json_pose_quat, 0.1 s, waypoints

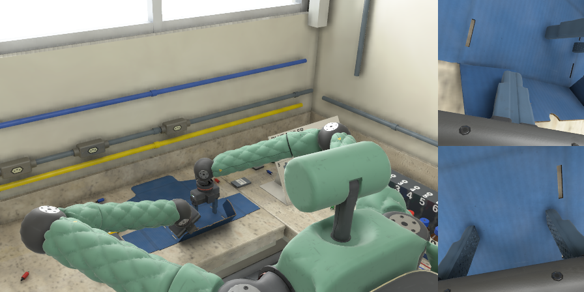R 874 -134 15, 0 0 -100, 6 -100 0, 80. L 776 -8 49, 44 -43 -79, 7 -86 50, 0. Base. Camera -505 669 1121, 76 -48 -45, -53 -85 1
{"right": {"position": [0.874, -0.134, 0.015], "rotation": [0.000, 1.000, 0.029, 0.000], "gripper": 0.080}, "left": {"position": [0.776, -0.008, 0.049], "rotation": [0.246, 0.942, 0.090, 0.211], "gripper": 0.000}, "base": [0.000, 0.000, 0.000]}

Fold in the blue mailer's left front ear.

{"right": {"position": [0.874, -0.133, 0.000], "rotation": [0.000, 1.000, 0.030, 0.001]}, "left": {"position": [0.770, -0.012, 0.045], "rotation": [0.244, 0.942, 0.090, 0.211]}}
